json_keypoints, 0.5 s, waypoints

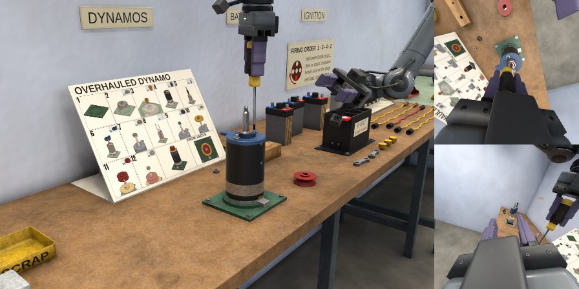R 389 57 276, 11 98 15, 85 -18 50, 44. L 550 105 310, 2 1 -100, -74 68 -1, 30. Base. Camera 143 942 427, 49 -82 -30, -86 -52 -1
{"right": {"points": [375.6, -60.7, 257.2, 362.1, 62.8, 259.5, 416.4, 51.5, 291.7]}, "left": {"points": [548.0, 104.2, 430.3, 532.1, 122.2, 310.1, 568.9, 88.4, 310.5]}, "base": [0.0, 0.0, 0.000]}

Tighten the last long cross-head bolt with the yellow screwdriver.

{"right": {"points": [375.2, -60.9, 257.2, 361.7, 62.6, 259.5, 416.0, 51.3, 291.7]}, "left": {"points": [547.1, 103.2, 430.3, 541.8, 110.9, 310.2, 557.3, 98.3, 310.4]}, "base": [0.1, 0.0, 0.000]}
